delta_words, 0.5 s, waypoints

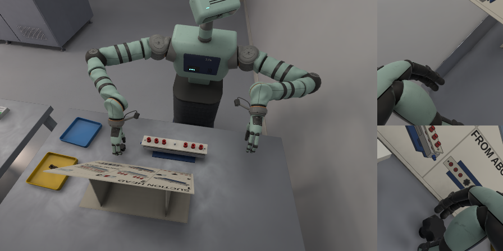R -264 722 385, 0 100 0, -13 0 -99, 49, tips 12 9 105, 20 70 106, 6 70 106. L 266 581 338, -6 93 -37, 12 38 92, 60, tips 12 -3 105, 20 -76 105, 5 -76 106. Base. Camera 1611, 5 81 58, 100 -6 0

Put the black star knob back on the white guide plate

R right 0 close 23t500513500i500488500m500486500 L right 0 tipleft 1 close 1t500500500i500500500m500500500 B500500500
